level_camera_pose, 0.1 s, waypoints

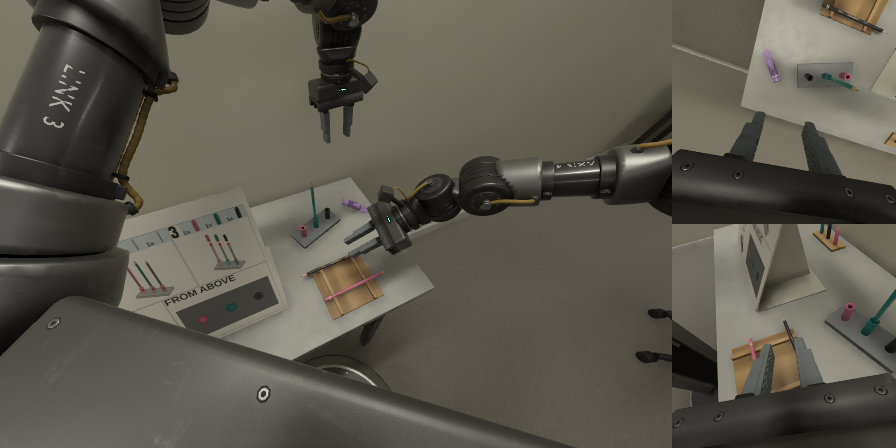R 37 438 281, -80 58 -18, -26 -7 96, 26. L 2 294 516, 1 100 -1, -86 0 -52, 46. Base. Head 14 52. Camera 549, 0 78 62, 100 0 0
R509610320420558482474493596026 L501574379501600499414500448046 B500500500 E500500

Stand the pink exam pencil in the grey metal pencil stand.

R513617308440575472457499590026 L500574379 E497500
